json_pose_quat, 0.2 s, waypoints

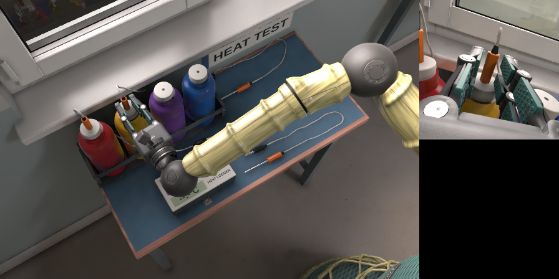R 939 184 280, 98 -17 -2, -17 -98 0, 29. Base. Camera 449 388 1195, 28 -29 -92, -71 -70 0
{"arm": {"position": [0.939, 0.184, 0.280], "rotation": [0.062, 0.710, -0.063, 0.699], "gripper": 0.029}, "base": [0.000, 0.000, 0.000]}

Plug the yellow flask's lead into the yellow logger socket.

{"arm": {"position": [0.908, 0.186, 0.284], "rotation": [0.047, 0.747, -0.046, 0.661], "gripper": 0.032}, "base": [0.000, 0.000, 0.001]}
